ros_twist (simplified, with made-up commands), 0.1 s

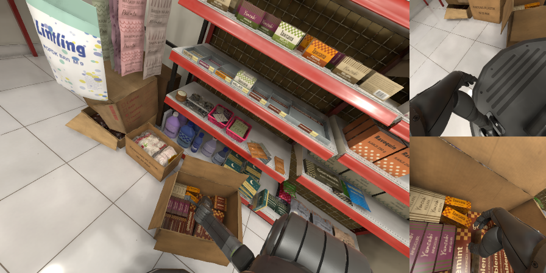R 288 -465 177, 3 3 -100, 19 -98 -2, 42, tips 15 18 125, 24 74 126, 6 75 125, -10 40 66, -21 39 59. L 170 131 304, -35 -13 -93, -91 29 31, 96, tips 15 12 123, 21 -106 124, 4 -106 125, -13 -107 122, -28 -104 102. Base. Head -48 29. Camera 285 -68 1050, 30 -65 -69, -66 -67 34

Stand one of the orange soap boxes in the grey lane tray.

right_twist: {linear: {x: 0.107, y: -0.060, z: 0.064}, angular: {x: -0.10, y: 0.01, z: 0.24}}
right_gripper: {position: 0.042}
right_thumb: {thumb_x: 0.000, thumb_y: 0.000, thumb_z: 0.000}
right_index: {index_x: 0.000, index_y: 0.000, index_z: 0.000}
right_middle: {middle_x: 0.000, middle_y: 0.000, middle_z: 0.000}
right_ring: {ring_x: 0.000, ring_y: 0.000, ring_z: 0.000}
right_little: {little_x: 0.000, little_y: 0.000, little_z: 0.000}
left_twist: {linear: {x: 0.000, y: 0.000, z: 0.000}, angular: {x: 0.00, y: 0.00, z: 0.00}}
left_gripper: {position: 0.096}
left_thumb: {thumb_x: 0.000, thumb_y: 0.000, thumb_z: 0.000}
left_index: {index_x: 0.000, index_y: 0.000, index_z: 0.000}
left_middle: {middle_x: 0.000, middle_y: 0.000, middle_z: 0.000}
left_ring: {ring_x: 0.000, ring_y: 0.000, ring_z: 0.000}
left_little: {little_x: 0.000, little_y: 0.000, little_z: 0.000}
cmd_vel: {linear: {x: 0.000, y: 0.000}, angular: {z: 0.00}}
head: {pan: 0.00, tilt: 0.00}
